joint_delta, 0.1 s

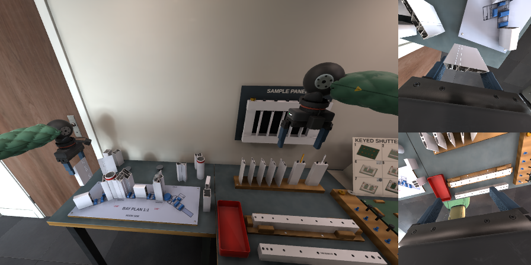R joints 111 64 -91 124 -73 99 -119, 596 -299 374, 0 0 -100, 0 -100 0, 110. L joints 85 82 -88 100 89 -87 -66, 675 655 148, 0 0 -100, -99 -10 0, 74. Torso joints 607. Base. Camera 152 9 636, 89 6 -46, 7 -100 0

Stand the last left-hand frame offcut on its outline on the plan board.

L519504528543513454657491
